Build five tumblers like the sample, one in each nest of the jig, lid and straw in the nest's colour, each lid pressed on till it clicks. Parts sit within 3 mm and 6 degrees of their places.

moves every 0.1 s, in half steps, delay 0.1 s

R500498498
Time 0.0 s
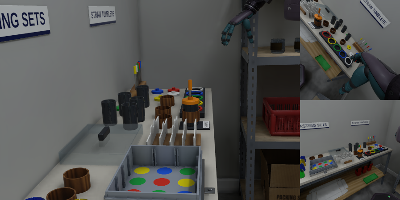C515 R592541630500600500401500483096t515488623i521606624m504606625r487607622l472604602e630412599

hold
Ri501500500r500489501l500498501
Ri502500500m501500500r500458494l502476507
Ri502500500m502500500r502437467l506446496
Rm502500500r503449447l507439468
R502500498r502477457l505461455
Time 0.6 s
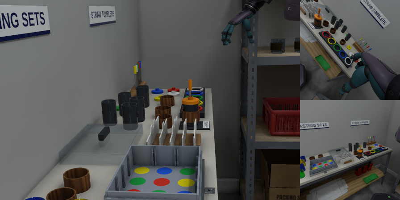C515 R592541630500600500401500483096t515488623i523605624m505606625r488563613l474577609e630412599

Rl501489465
Rr500500496l500501484
Rt500501500i501499500m500499500r500501495
R492502487t500511501i500492501m500489500l501500497
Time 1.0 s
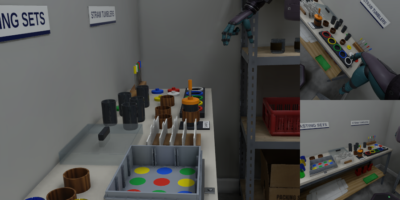C515 R592541630500600500401500483096t515488623i523606624m506606625r490540571l478539563e630412599

R478508473i500492501
R457516448500498500500t500507501i500493501m500495500
R436526425500496500500i500498500m500499500
R421532407500494500500i500498500m500499500e481510507
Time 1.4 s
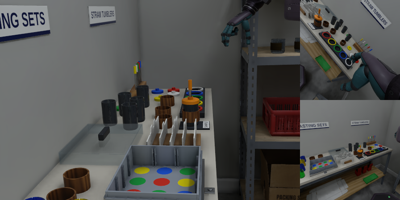C515 R589543627500600500401500483084t515498624i523597625m506597625r490540566l479539560e629412599

R413534398500492500500e482516513
R413536394500492500500
R413536394500492500500
R412536392500492500500
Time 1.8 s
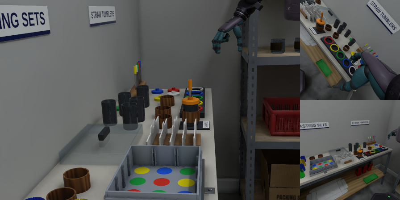C515 R576548612500600500402500479083t515498625i523595625m506596625r490540566l479539560e626414600

R411536394500492500500e499560545
R413534398500492502500e499570549
R420532403500492500500e462556530
R425530406500492500500e404530497
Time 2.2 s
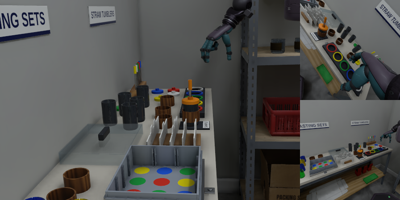C515 R561554595500600500403500475083t515498625i523595625m506596625r490540566l479539560e624423607

R422530405500492500500
R418534401500492500500
R413536398502492502500
R411536396502492502500
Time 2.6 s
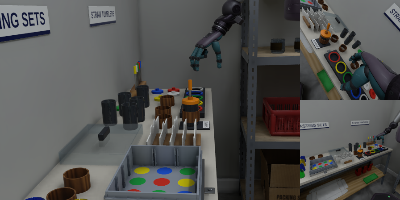C515 R549559580501600499404500470083t515498625i523595625m506596625r490540566l479539560e606427604

R411536396502492502500
R411536396500492502500
R413536394500492500500
R413536394500492500500
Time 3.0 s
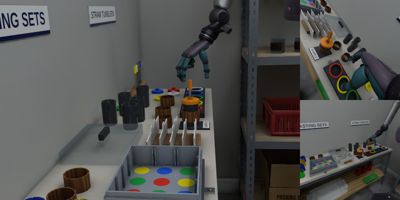C515 R534566563500600500406500466083t515498625i523595625m506596625r490540566l479539560e582431591

R413536394500494500500
R413536394500494502500
R413538396500494502500
R416542400500494502500
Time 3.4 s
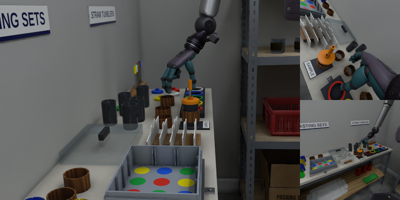C515 R519572546501600500407500462083t515498625i523595625m506596625r490540566l479539560e567437577

R426546412500494500500
R440548426
R460544452
R480538473500498502500
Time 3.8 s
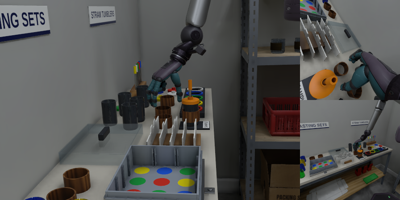C515 R506579532501600500409501459083t515498625i523595625m506596625r490540566l479539560e557445564

R492524489
hold
hold
R502500500
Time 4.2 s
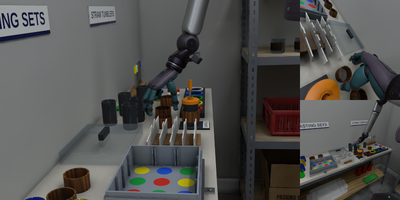C515 R503584528500600500409500458083t515498625i523595625m506596625r490540566l479539560e554451561

hold
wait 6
R502506502t500504500i500495500m500495500
R503516504
R503528504t500504500i500495500m500495500
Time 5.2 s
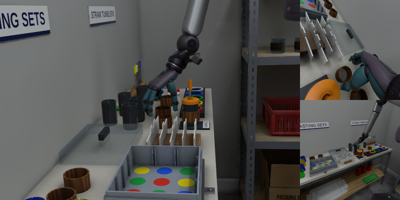C515 R504585528500600500409500458078t515500625i523592625m506593625r490540566l479539560e554451561

R503534504t500504500i500495500m500495500
R502534502i500495500m500495500
R502530502t500503500i500495500m500495500
R502522500t500503500i500495500m500495500
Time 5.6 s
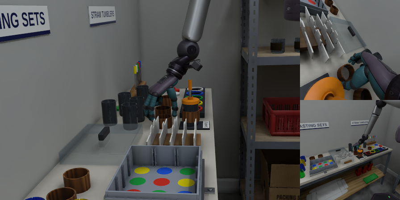C515 R504590528500600500409500458067t515504625i523586625m506587625r490540566l479539560e553456561

R502514500t500503500i500495500m500495500
Rt500504500i500495500m500495500
R502502500t500504500i500495500m500495500
Rt500504500i500495500m500495500
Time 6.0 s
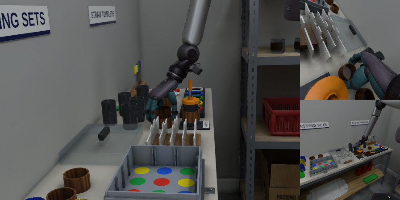C515 R504593528500600500409500458057t515508625i523580625m506581625r490540566l479539560e552458561

Rt500504500i500495500m500495500
Rt500502500i500499500m500499500
Rt500508499i500498499m500498499r500500498l500501498
Rt500514499i500495499m500495498r500500497l501500497
Rt501515499i500494499m500494498r500500497l501500497
Rt501515498i499491499m500491498r500500497l501500497
